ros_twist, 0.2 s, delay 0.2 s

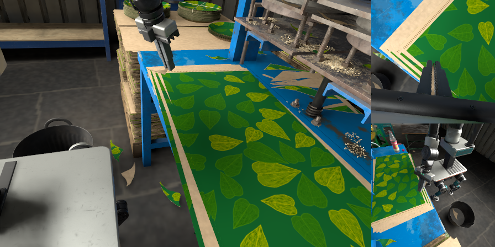R 491 328 785, 36 17 -92, 50 -86 4, 7. Camera 289 -404 1122, 29 74 -60, 95 -30 9

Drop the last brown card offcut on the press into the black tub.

twist: {linear: {x: -0.208, y: 0.079, z: -0.058}, angular: {x: -0.02, y: 0.08, z: 0.24}}
gripper: {position: 0.004}
